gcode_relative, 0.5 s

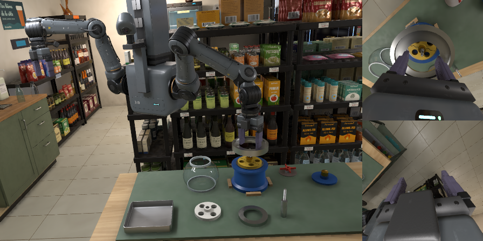R 429 -345 509, 0 0 -100, 0 -100 0, 94. L 211 622 208, 0 0 -100, 23 97 0, 68. Base. Camera 1256 967 716, -79 -51 -34, -52 85 -7

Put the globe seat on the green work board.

T2 G91 G1 X-0.1 Y64.9 Z29.7 A0.0 B0.0 C0.0 S75.0
